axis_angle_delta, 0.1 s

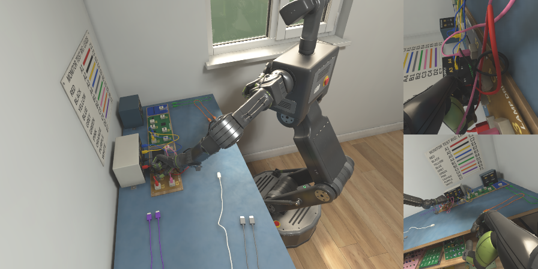R 275 1 134, -49 72 -50, 82 57 0, 9, tips 18 30 106, 18 64 108, 7 43 74, -10 40 66, -21 39 59. L 344 670 49, 26 83 -50, -96 26 -6, 1, tips 16 -34 106, 18 -57 109, 7 -45 62, -10 -43 56, -22 -42 51. Base. Camera -378 1005 898, 56 -52 -65, -72 -68 -9

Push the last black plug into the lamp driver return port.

right position: 0.0 0.0 0.0; rotation: -0.35 0.94 -0.02 0.1; gripper: 0.9; thumb: 0.0 -0.1 0.0; index: 0.0 0.0 0.0; middle: 0.0 0.0 0.0; ring: 0.0 0.0 -0.1; little: 0.0 0.0 0.0
left position: 0.0 0.0 -0.3; rotation: -0.15 0.99 0.04 0.1; gripper: 0.0; thumb: 0.5 -2.4 -1.5; index: 0.6 2.2 -1.7; middle: 0.0 0.0 0.1; ring: 0.0 -0.1 -0.1; little: 0.0 0.0 0.0
base: 0.0 0.0 0.0
